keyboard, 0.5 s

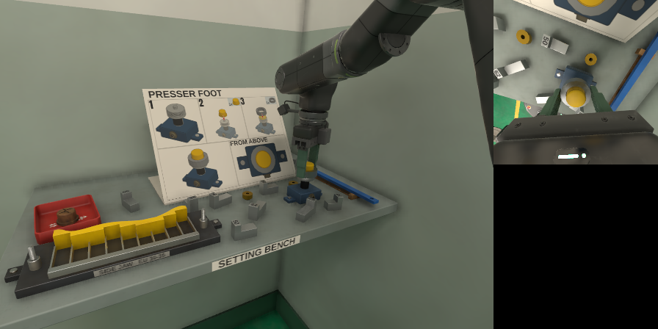R 165 249 655, 0 100 -1, 60 1 80, 55. Camera 331, 1 34 94, 100 -3 0

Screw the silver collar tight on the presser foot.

> d1 f1 e16 z15
